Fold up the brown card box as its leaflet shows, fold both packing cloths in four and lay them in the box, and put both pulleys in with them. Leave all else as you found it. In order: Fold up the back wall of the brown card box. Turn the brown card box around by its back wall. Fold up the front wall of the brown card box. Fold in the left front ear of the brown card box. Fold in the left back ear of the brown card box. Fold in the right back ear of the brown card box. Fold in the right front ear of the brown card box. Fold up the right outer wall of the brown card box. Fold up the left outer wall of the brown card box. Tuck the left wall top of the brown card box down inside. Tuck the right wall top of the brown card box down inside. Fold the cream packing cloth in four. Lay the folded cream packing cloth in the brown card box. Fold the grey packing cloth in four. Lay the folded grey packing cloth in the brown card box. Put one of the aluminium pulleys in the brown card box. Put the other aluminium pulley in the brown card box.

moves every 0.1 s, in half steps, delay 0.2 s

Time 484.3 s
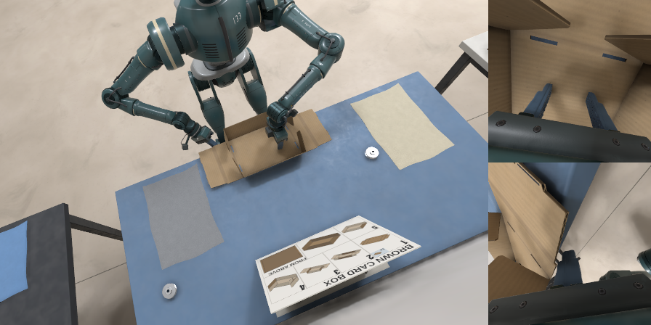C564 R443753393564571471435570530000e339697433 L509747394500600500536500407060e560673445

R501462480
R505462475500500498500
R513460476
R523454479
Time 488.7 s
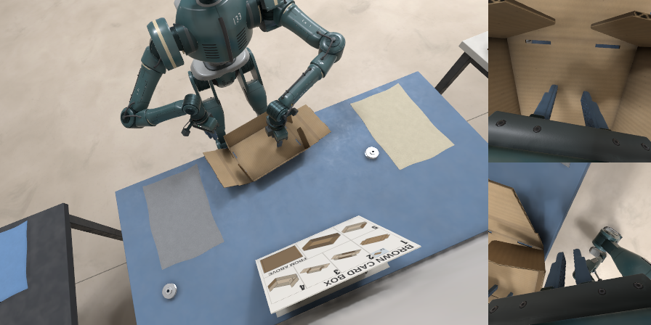C564 R440735398515599492415517549025e361706409 L509742394500600500535500406033e561670446

R499460496506522513540e530474456 L508426503
R502458498508524513540e534472455 L511426505
R514464496508522511540e540476456 L514436514500504500500
R529474494505520507539e551482461 L522450525500508500500
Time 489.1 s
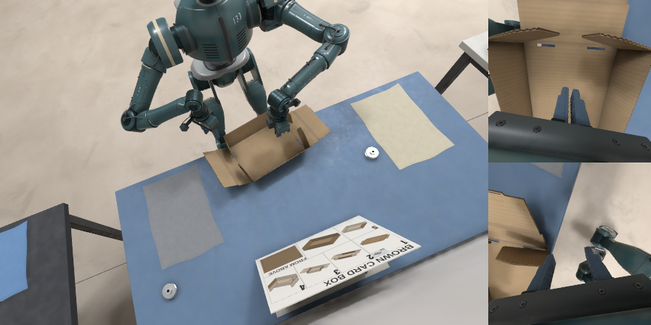C564 R440728398505600494422508562061e367701401 L511727394500600499535499406000e564663447

R548484494505518505500e557478460 L534474540498512500500
R560490494504516501500e559472460 L543492553496516499500
R564492493502514502500e557466460 L549500560496518499500
R564494493502514500500e554462464 L547502560496518499500
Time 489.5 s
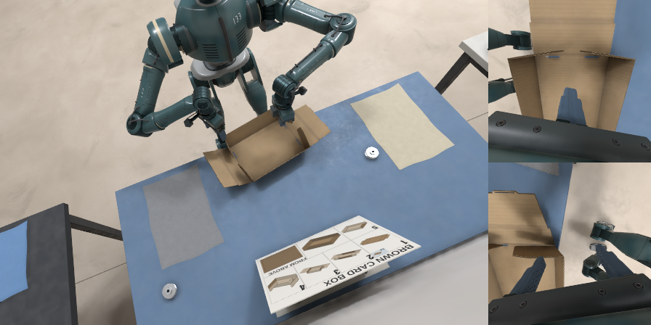C564 R450723396501600498432502573100e379696392 L519720404500600497526497403000e571659456

R565494491502514500500e556460468 L547502560496520499500
R566494493504514499500e557458472 L547504560496520499500
R564496499504514499500e555458476 L536512558494520499500
R562500508502514500500e554458481 L522522556492520499500
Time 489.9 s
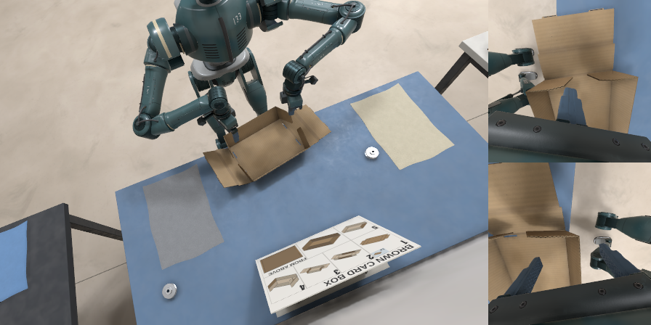C564 R462722395500600499439500579100e391688385 L527721415500600494514494401000e580660471

R561506516500512500500e559466486 L508538555490522499500
R558510524500512500500e560486494 L497548553490524499500
R552514527500510498500 L491554552488524500500
R543522522500508498500 L491552550486524500500
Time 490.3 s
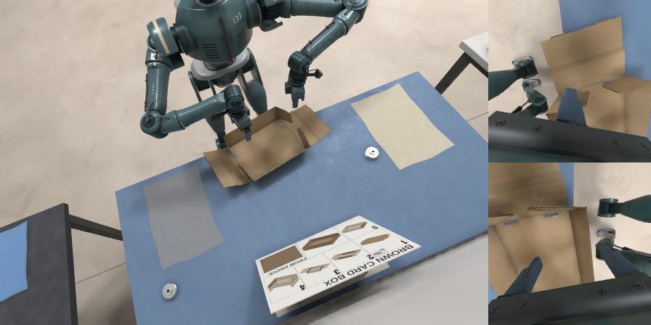C564 R476723399499600500448499585100e403681382 L529729428499599486495486401000e585663484

R528540512 L492548542484522502500
R512556502 L492544529480518505500
R508562487 L493542519475516505500
R509560479 L492536513473516506500
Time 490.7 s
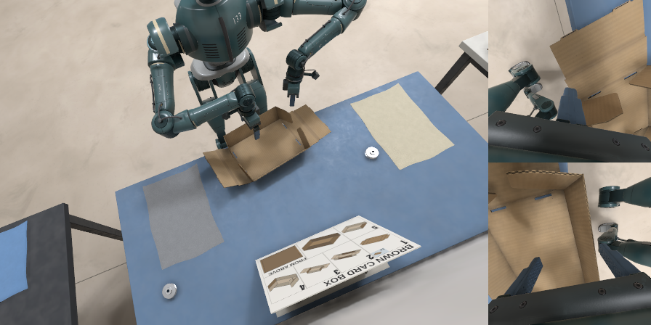C564 R482731401500600500450500586100e409685384 L528738435495597475482475405000e586668496

R513552476e503528510 L493534509471516506500
R513546476e506530511 L495536505471514508500
R509534481e505520507 L495546493469510508500
R506526487 L497556478469506510500
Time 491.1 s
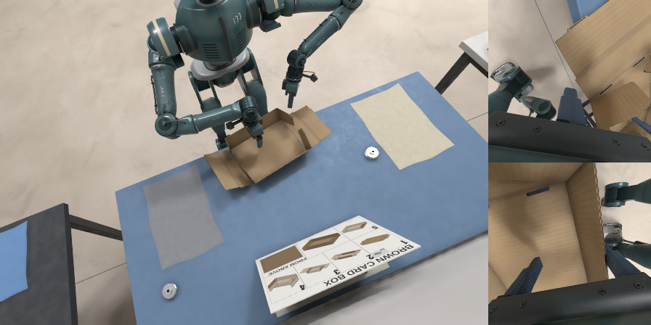C564 R484743396500600501450499586100e410691386 L526747437485588454473452416000e586672509

R503524494 L496560470471504510500
R502524498 L495554466475504509500
R500522500 L495544462481504507500
R500526502 L497532460486502504500
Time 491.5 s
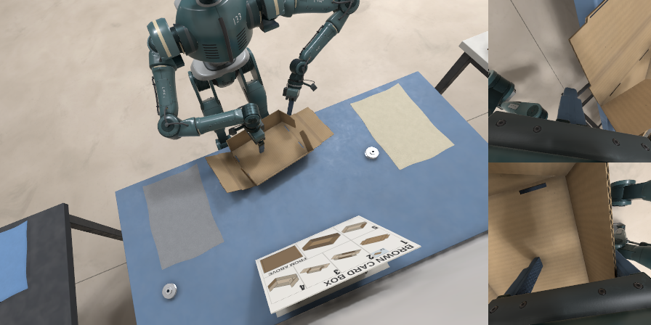C564 R485746395500600500450500586099e410693386 L525757432479577440475437427000e585678510

L499522464490500503500
R498524502 L500514474
L500508486498500500500
hold
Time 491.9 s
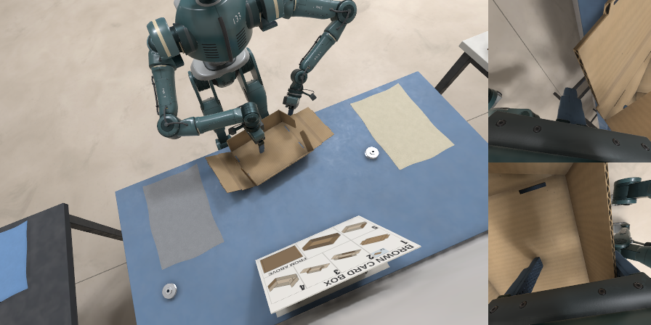C564 R485747395502600497450504587099e410693387 L524762426476572435475431432000e584684506

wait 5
L502500498
hold
hold
hold
L506488499500498502500
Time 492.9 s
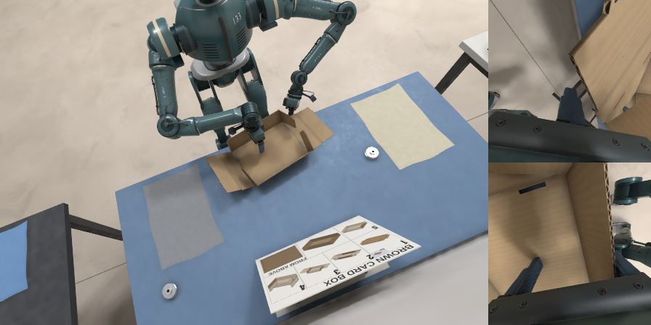C564 R485747395502600497450504587099e410693386 L524762425476572435475430433000e584684505

L510474499500496502500
L508470499
L504474499
L506478499
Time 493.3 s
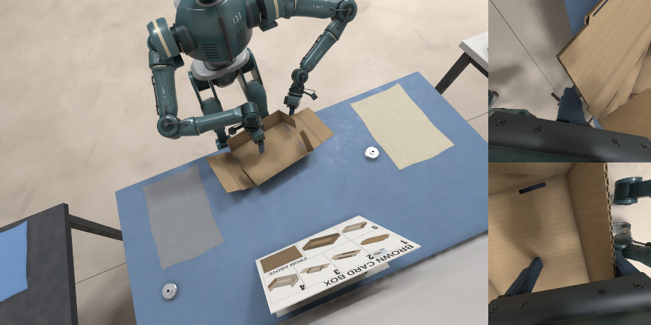C564 R485747395502600497450504587099e410693386 L525758425477572434477430432000e584682507

L508478501
L510476503
L510472503
L506468501
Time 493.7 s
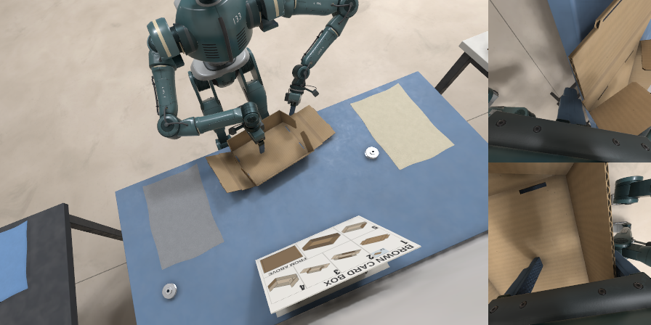C564 R485747394503600497450504587099e410693386 L527753426477572434477430432000e585678510

L504462499
L505460495
L509458489
L506460485
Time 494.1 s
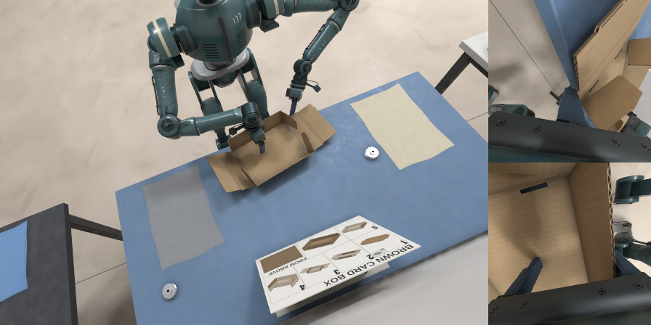C564 R486747394503600496450505587100e410693386 L528746426477572435477431432000e585674512

L500462482
L494466483e502486486
L485470482
L481476482
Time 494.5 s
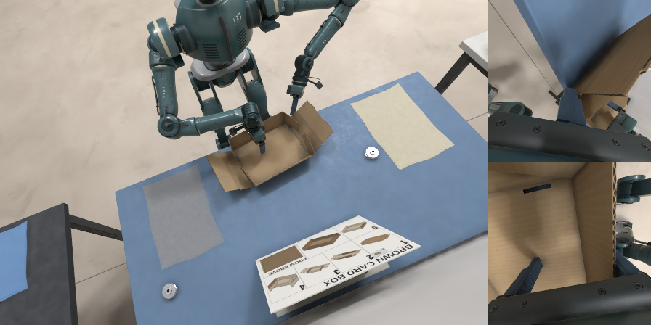C564 R486747394503600496450505586100e410693386 L528739424477572435477431431000e586671512

L480482485
L484484484
L486488486
L488492487
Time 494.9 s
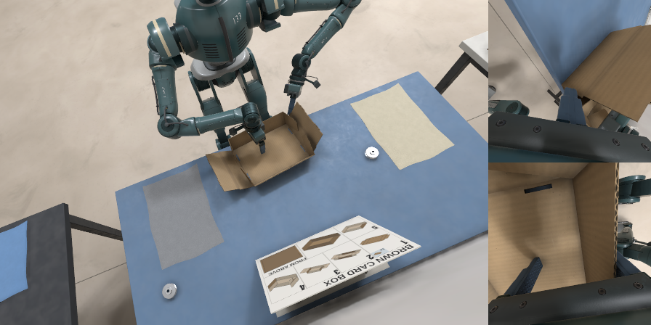C564 R486747394503600496450505586100e410693387 L524736421477572435477431431000e586671507

L490494489
hold
hold
hold
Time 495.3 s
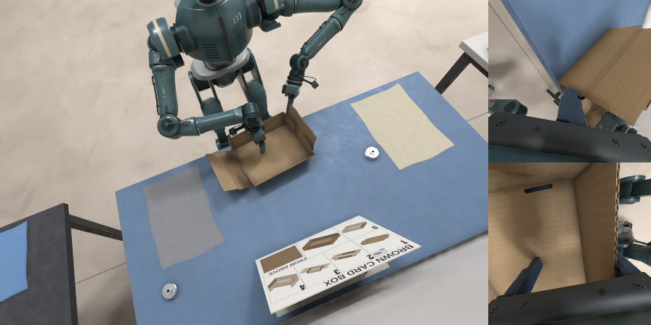C564 R486747394503600496450505586100e410693387 L522735420477572435477431431000e586672505

L504498497
L510502501
L517506506
L521512507
L521518509
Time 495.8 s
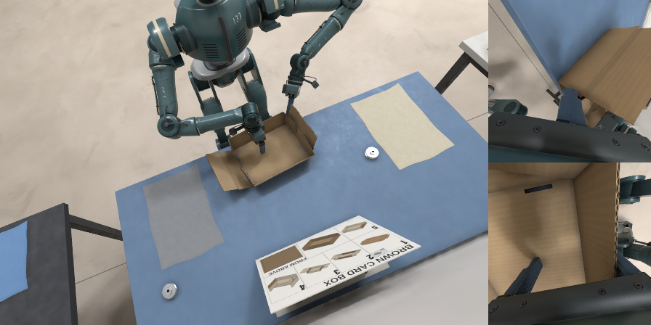C564 R486747394503600496450505586100e410693387 L524735421477572435477431432000e586671508

L519524509
L515528510
L509526509
L503516506
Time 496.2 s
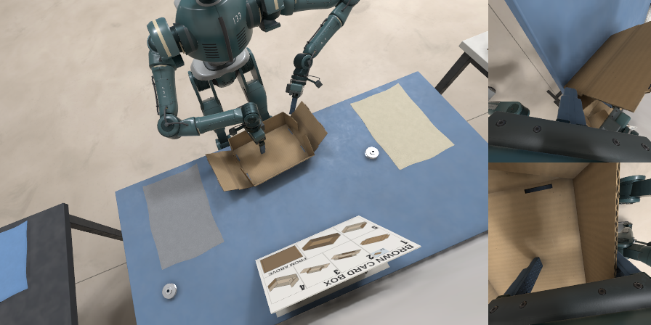C564 R486747394503600496450505586100e410693387 L528738423477572434477430432000e586671512

L502508502
hold
hold
L500500498
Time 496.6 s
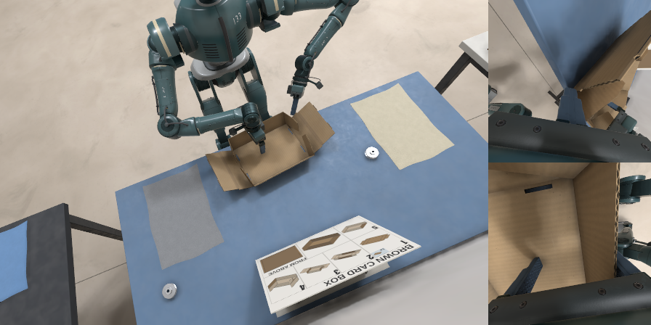C564 R486747394503600496450505586100e410693387 L528741424477572434477430432000e586671513

hold
hold
L498500498
hold
hold
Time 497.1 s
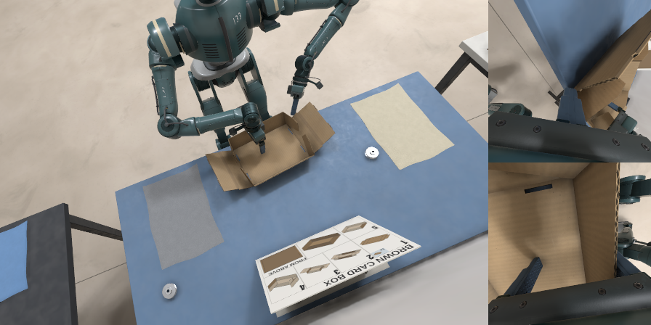C564 R486747394503600496450505586100e410693387 L528741424477572434477430432000e586672512

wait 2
Le497512508
Le496518513
Le496518515
Le494520513
